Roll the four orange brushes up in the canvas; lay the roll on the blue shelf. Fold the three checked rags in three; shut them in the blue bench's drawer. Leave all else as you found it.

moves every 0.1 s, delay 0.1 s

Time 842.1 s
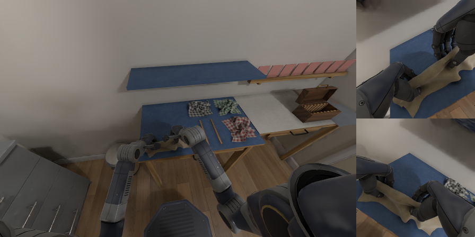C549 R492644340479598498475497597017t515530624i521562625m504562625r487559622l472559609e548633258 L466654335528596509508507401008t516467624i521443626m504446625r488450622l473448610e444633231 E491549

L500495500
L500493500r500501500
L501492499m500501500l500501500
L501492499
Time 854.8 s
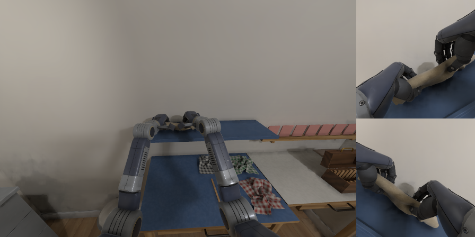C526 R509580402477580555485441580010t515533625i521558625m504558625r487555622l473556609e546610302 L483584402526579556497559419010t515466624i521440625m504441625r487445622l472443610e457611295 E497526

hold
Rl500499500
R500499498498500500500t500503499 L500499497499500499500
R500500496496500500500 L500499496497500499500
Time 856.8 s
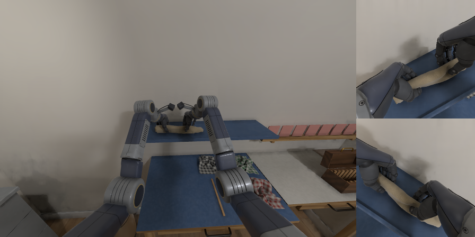C526 R510584398479598506484491598012t515532625i521559625m504558625r488554622l473554609e543587313 L483587397529595508498509400013t515468624i521438626m504441625r487445622l472443610e458589306 E497526

hold
R499502499
hold
hold
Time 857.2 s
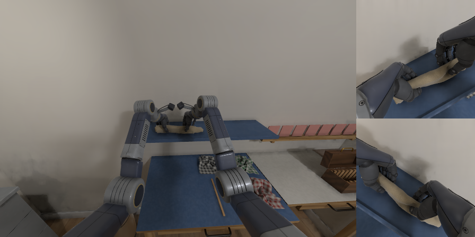C526 R509584398479598506484491598012t515532625i521559625m504558625r488554622l473554609e542587313 L483587397529595508498509400013t515468624i521438626m504441625r487445622l472443610e458589306 E497526

hold
hold
hold
hold
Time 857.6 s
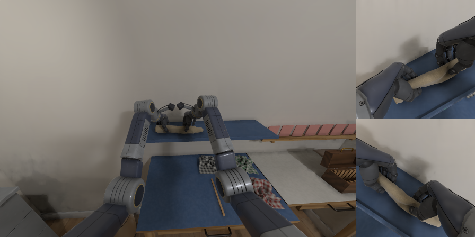C526 R509584398479598506484491598012t515532625i521559625m504558625r488554622l473554609e542587313 L483587397529595508498509400013t515468624i521438626m504441625r487445622l472443610e458589306 E497526

hold
hold
hold
hold
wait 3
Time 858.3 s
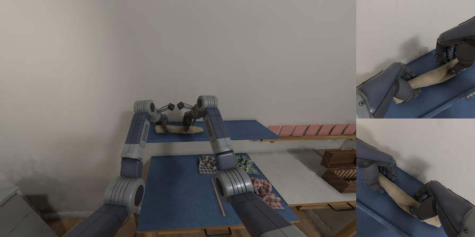C526 R509584398479598506484491598012t515532625i521559625m504558625r488554622l473554609e542587313 L483587397529595508498509400013t515468624i521438626m504441625r487445622l472443610e458589306 E497526

hold
hold
hold
hold
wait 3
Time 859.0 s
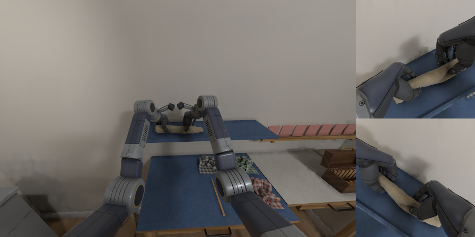C526 R509584398479598506484491598012t515532625i521559625m504558625r488554622l473554609e542587313 L483587397529595508498509400013t515468624i521438626m504441625r487445622l472443610e458589306 E497526

hold
hold
hold
hold
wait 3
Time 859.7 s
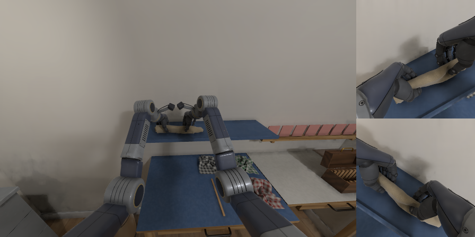C526 R509584398479598506484491598012t515532625i521559625m504558625r488554622l473554609e542587313 L483587397529595508498509400013t515468624i521438626m504441625r487445622l472443610e458589306 E497526

hold
hold
hold
hold
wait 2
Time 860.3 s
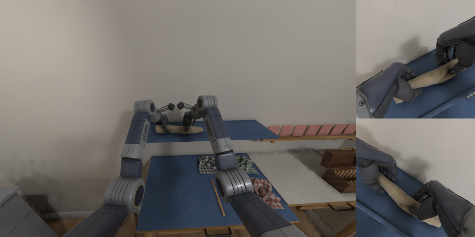C526 R509584398479598506484491598012t515532625i521559625m504558625r488554622l473554609e542587313 L483587397529595508498509400013t515468624i521438626m504441625r487445622l472443610e458589306 E497526

hold
hold
hold
hold
hold
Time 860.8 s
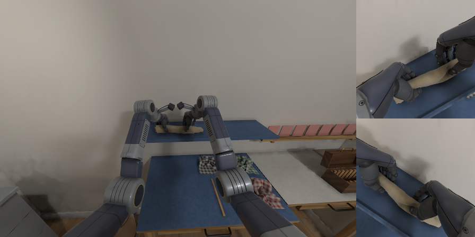C526 R509584398479598506484491598012t515532625i521559625m504558625r488554622l473554609e542587313 L483587397529595508498509400013t515468624i521438626m504441625r487445622l472443610e458589306 E497526

hold
hold
hold
hold
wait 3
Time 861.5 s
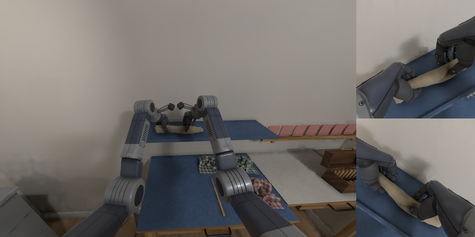C526 R509584398479598506484491598012t515532625i521559625m504558625r488554622l473554609e542587313 L483587397529595508498509400013t515468624i521438626m504441625r487445622l472443610e458589306 E497526

hold
hold
hold
hold
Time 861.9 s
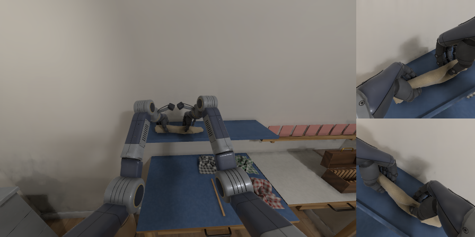C526 R509584398479598506484491598012t515532625i521559626m504558625r488554622l473554609e542588313 L483587397529595508498509400013t515467624i521438625m504441625r487445622l472443610e458589306 E497526

hold
hold
hold
R500500499
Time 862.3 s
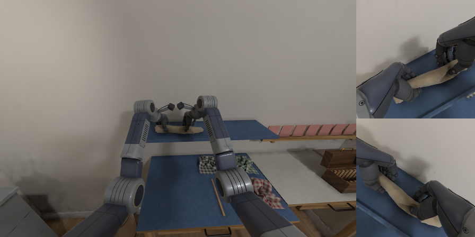C526 R509584398479598506484491598012t515531625i521560626m504558625r488554622l473554609e542588313 L483587397529595508498509400013t515467624i521438625m504441625r487445622l472443610e458589306 E497526

R500499499t500498500i500503501m500505501r499505501l498506502 L500500499t500503501i500496501m500494501r500494501l499494501
R500499499t500484501i500516501m500514501r499521502l497519503 Lt500517501i500483501m500485501r499479502l499481502
R500499499500500500500t500473500i500529500m500526501r500532500l499530500 Lt500528500i500474500m500473501r500467500l500475501
Rt500474499i500523499m500528499l500527498 Lt500526499i500477499m500479500r501474499l501477499
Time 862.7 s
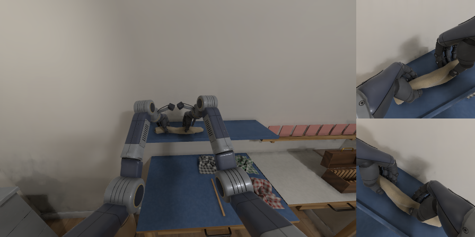C526 R509584398479598505484491598042t515517626i521576627m504573627r487574624l470573612e542587313 L484587397529595508498509400043t515482625i521422627m504425626r487425624l471425612e458589306 E497526

Ri500516499m500519499l501515497 Li500486499m500485499l502485497
Ri500507499r500509498l502511497 Lm500491499r500493499l501489497
Rt500498500r500506499
Rl501504499
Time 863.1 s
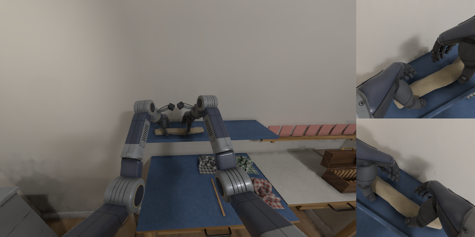C526 R509584398479598505484491598075t515502624i521592626m504591626r487591622l472592608e542587313 L484587397529595508498509400074t515498624i521409626m504409625r487409622l472408608e458589306 E497526

Rl500501500
hold
hold
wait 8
R500496498 L499496498
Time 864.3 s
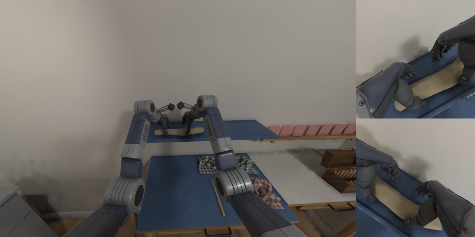C526 R509584398479598505484491598075t515502624i521592625m504591626r487592622l472593608e542587313 L483587397529595508498509400075t515498624i521408626m504408625r487408622l472406607e458589306 E497526

R500493497501500500500 L499493498501500500500
R500489497502500500500 L500489497502500500500
R500486497503500500500 L500486497503500500500
R500485497503500500500 L500485497503500500500
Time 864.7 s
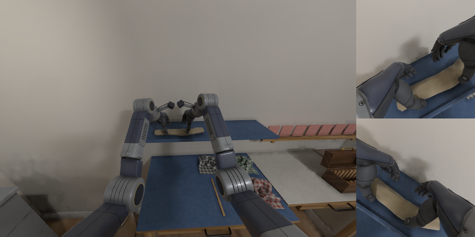C526 R509581398479597507484489598075t515502624i521592625m504591626r487592622l472593608e542586313 L483584397529595510498511401075t515498624i521408626m504408625r487408622l472406607e458588306 E497526

R500485497503500500500 L500485497503500500500
R500485497503500500500 L500485497503500500500
R500486497503500500500 L500486497503500501500
R500489497 L500489498
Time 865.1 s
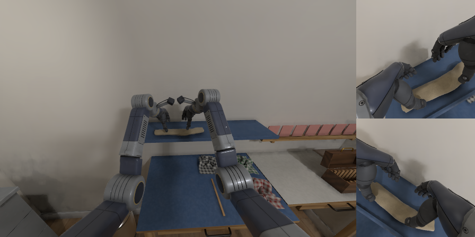C526 R510574397479597512484484598075t515502624i521592625m504591626r487592622l472593608e542584314 L483577396528595515498516401075t515498624i521408626m504408625r487408622l472406607e459586307 E497526

R500492498502500500500 L500492498502500500500
R499495499 L500495498
hold
hold
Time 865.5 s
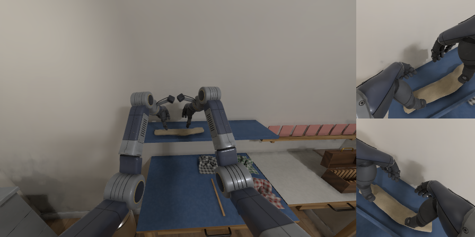C526 R509572397479597514484482597075t515502624i521592625m504591626r487592622l472593608e542583314 L483574396528594517498518402075t515498624i521408626m504408625r487408622l472406607e459586307 E497526

hold
R501500495t500505500i500495500m500495500r500495500l501497501 L500500495t500494500i500504500m500505500r500505500l500507502
R503500490 L499500491
R505499483502501499500i500495500m500495500r500495500l500495501 L498499484501500502500t500494500i500504500m500505500
R506500476503501498500t500504500i500496500m500497500r500497500l500496501 L497499477502500503500t500499500i499500500m500501500r500504500
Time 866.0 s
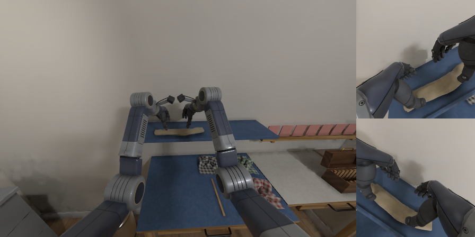C526 R510572395479597514485482597068t515505624i521588625m504588626r487588622l473591609e543585313 L483575394528594517498518402068t515494624i521412626m504412625r487412622l472412609e459587307 E497526

R508500469503500498500t500504500i500498500m500499500 L496500469503500503500t500495500i499502500m500501500r500503500
R510500464503500498500t500502500i500498500m500499500l500499500 L495500464503500504500t500498500i500503500m500503500
R511500460503501497500t500503500i500498500m500498500 L494500461503501505500t500496500i500502500m500502500
R511501459504501497500t500501500i500499500m500499500 L494500460503501505500t501491500i500504500m500504500
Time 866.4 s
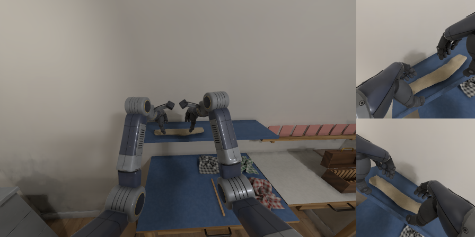C526 R514572381482596520485477596061t515509624i521585625m504585626r487585622l473587609e545597310 L481575380522595522497523403060t515490624i521415626m504415625r487415622l472413609e459599302 E497526

R511502459504500497500 L494500460503500504500t500501500i500501500m500501500
R511503459503500497500t500499500 L494501460503500504500
R511506461503500497500 L494505462503500505500m500499500
R511511464502500497500 L494509464502501505500
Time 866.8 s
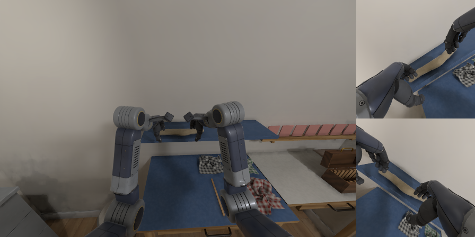C526 R519573363486595527485471594059t515510624i521584625m504584626r487585622l472587609e548606305 L478575363516595528495529404058t515489624i521416626m504416625r487415622l472413609e458607298 E497526

R510517468501500497500 L495514467502501504500
R509522471501500497500 L495519471502501504500
R509527473501499497500 L495524474501502505500
R509531474501499497500 L494528476501502505500
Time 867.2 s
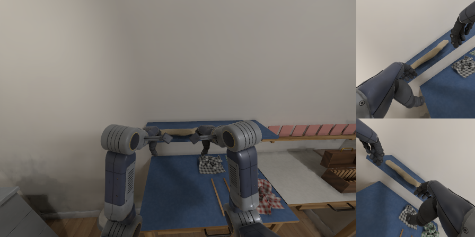C526 R524582350490595530484468593060t515509624i521584625m504584626r487585622l472587609e551617297 L476583350510594531492532406059t515490624i521416626m504416625r487415622l472413609e455618290 E497526

R509533476501499497500 L495531477501502504500
R508533476501499497500 L496532478500503504500
R508533476501499497500 L495533478500503505500
R508533477501500498500 L495533479501502505500
